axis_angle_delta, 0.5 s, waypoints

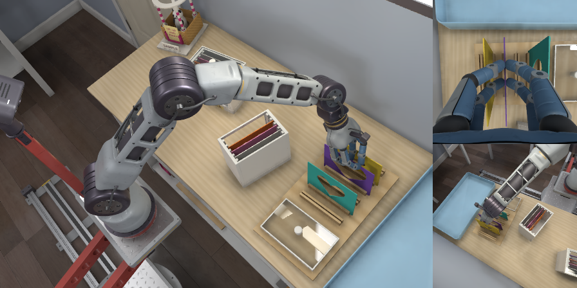R 846 -425 156, 2 -41 -91, -100 -3 0, 0, tips 18 -6 147, 18 8 147, -18 8 147, -18 -7 148. Base. Camera 331 -719 1195, 24 51 -83, 72 -67 -21

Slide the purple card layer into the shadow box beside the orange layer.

position: 0.1 0.9 4.1; thumb: 0.0 0.2 -0.2; index: 0.0 -0.5 -0.3; middle: 0.0 -0.6 -0.3; ring: 0.0 0.7 -0.3
